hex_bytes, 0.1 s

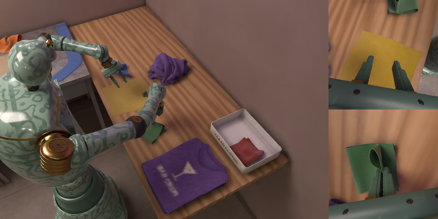R -102 1134 874, -16 98 -11, 55 18 82, 3. L -277 1043 1079, 46 83 -31, -79 23 -56, 40. Base. Camera 1984, -3 77 64, 100 3 0

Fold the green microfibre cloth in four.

7FB81681C7BE8047F8DB8800800800800800800A2D800800800
